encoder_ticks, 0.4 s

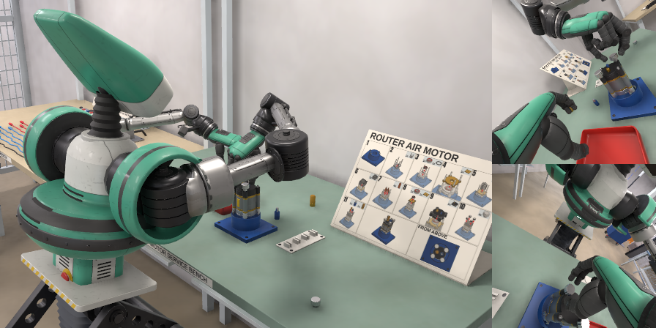R joints 104 14 -90 68 130 -108 -107, 450 -14 157, 0 -1 -100, -98 20 0, 29, tips 15 25 124, 24 69 125, 6 69 125, -10 40 66, -21 39 59. L joints 77 58 -67 93 116 -50 -47, 567 144 121, 15 -31 -94, -37 87 -34, 68, tips 15 -5 125, 24 -88 125, 6 -88 125, -10 -40 66, -22 -39 60. Torso joints 229. Base. Camera -512 -1039 722, 64 68 -34, 73 -68 1
3233,2212,1030,2825,3523,816,827,29,15,25,124,24,69,125,6,69,125,-10,40,66,-21,39,59,2925,2702,1288,3106,3372,1479,1515,68,15,-5,125,24,-88,125,6,-88,125,-10,-40,66,-22,-39,60,229,0,0,2048

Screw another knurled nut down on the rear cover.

3233,2213,1030,2825,3523,816,827,24,15,29,124,24,63,125,6,64,125,-10,40,66,-21,39,59,2925,2702,1288,3106,3371,1479,1516,68,15,-4,125,24,-88,125,6,-88,125,-10,-40,66,-21,-39,60,229,0,0,2048
